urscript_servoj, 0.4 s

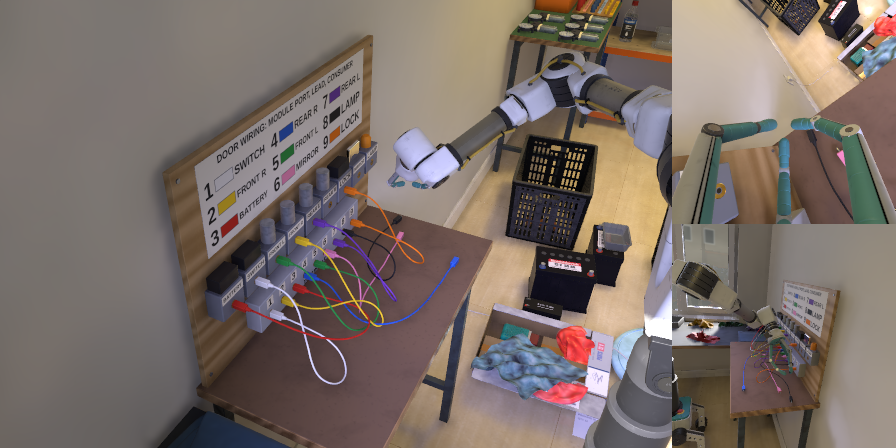R joints 85 58 -116 99 43 -87 -49, 597 -550 153, 18 -68 -71, -18 69 -70, 23, tips 0 -18 199, 15 9 199, -16 9 199. Torso joints 434. Base. Camera 269 869 1025, 29 -76 -58, -93 -36 0
servoj([1.4817, 1.0139, -2.0209, 1.7244, 0.7564, -1.5167, -0.8630])
rq_move(222)
set_thumb([0.000, -0.018, 0.199])
set_index([0.015, 0.009, 0.199])
set_middle([-0.016, 0.009, 0.199])
set_torso([0.434])
set_base([0.000, 0.000, 0.0000])

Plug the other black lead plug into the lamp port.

servoj([1.3506, 0.8843, -2.0004, 1.4961, 0.8255, -1.4830, -0.7467])
rq_move(223)
set_middle([-0.016, 0.010, 0.199])
